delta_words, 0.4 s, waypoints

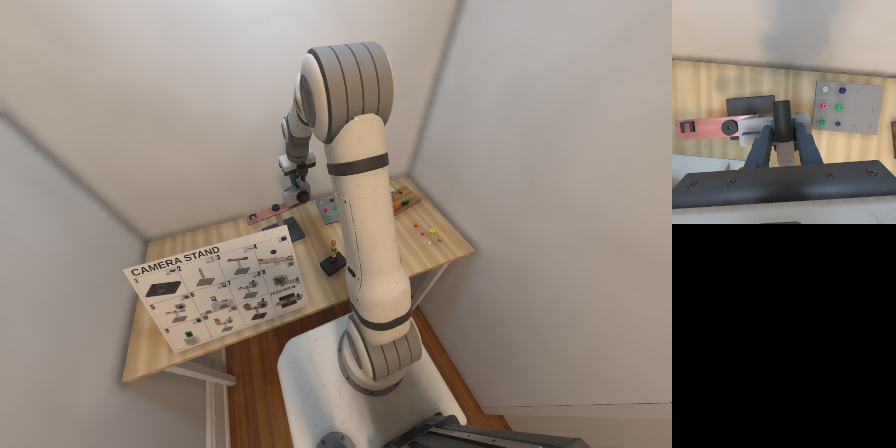R -137 519 641, -14 96 23, 86 0 51, 29. Base. Camera 774, 0 77 64, 100 0 0

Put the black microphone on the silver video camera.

R right 0 tipaway 0 open 21 B500500500
